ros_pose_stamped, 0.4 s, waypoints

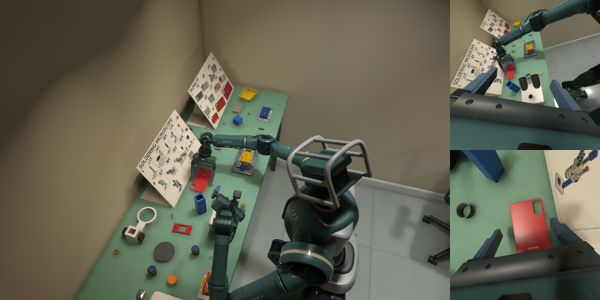R 617 -232 45, -1 51 -86, 100 1 0, 99. L 366 62 372, 17 -84 -52, -85 15 -51, 110. Base. Camera 131 756 1451, 23 -63 -74, -95 -31 -3
right_pose: {position: {x: 0.6172, y: -0.2317, z: 0.0449}, orientation: {x: -0.677, y: -0.686, z: -0.187, w: 0.191}}
right_gripper: {position: 0.0995}
left_pose: {position: {x: 0.3661, y: 0.0617, z: 0.3722}, orientation: {x: 0.465, y: -0.738, z: 0.456, w: 0.174}}
left_gripper: {position: 0.1100}
base: {forward: 0.0000, left: 0.0000, turn_left: 0.000}

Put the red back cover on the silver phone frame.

right_pose: {position: {x: 0.6252, y: -0.2387, z: 0.0248}, orientation: {x: -0.688, y: -0.675, z: -0.191, w: 0.187}}
left_pose: {position: {x: 0.3660, y: 0.0615, z: 0.3722}, orientation: {x: 0.465, y: -0.738, z: 0.456, w: 0.174}}
base: {forward: 0.0001, left: 0.0002, turn_left: 0.000}
